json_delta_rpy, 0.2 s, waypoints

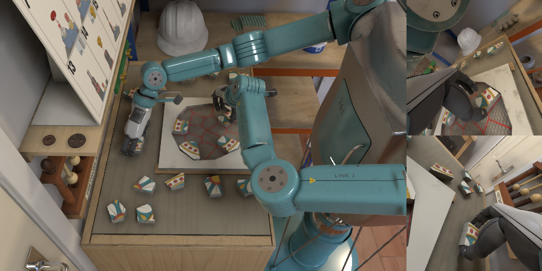R 660 -114 31, 18 -7 -98, 42 91 1, 59, tips 15 10 124, 21 84 126, 4 82 126. L 384 -202 66, -1 0 -100, -47 88 0, 47, tips 14 -15 124, 21 -76 125, 4 -78 126. Base. Camera 486 497 842, -3 -62 -79, -100 3 1

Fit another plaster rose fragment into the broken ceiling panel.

{"right": {"position": {"x": 0.1, "y": 0.2, "z": 0.0}, "grip": 0.58, "thumb": {"thumb_x": 0.0, "thumb_y": -1.0, "thumb_z": 0.0}, "index": {"index_x": 0.0, "index_y": -4.0, "index_z": 0.0}, "middle": {"middle_x": 0.0, "middle_y": 0.0, "middle_z": -1.0}}, "left": {"position": {"x": 27.0, "y": 40.5, "z": 4.0}, "rotation": {"roll": -0.8, "pitch": 1.6, "yaw": 0.0}, "grip": 0.53, "thumb": {"thumb_x": 1.0, "thumb_y": 2.0, "thumb_z": 0.0}, "index": {"index_x": 0.0, "index_y": -2.7, "index_z": 0.0}, "middle": {"middle_x": 0.0, "middle_y": -1.4, "middle_z": -0.1}}, "base": {"forward": 0.0, "left": 0.1, "turn_left": 0.0}}
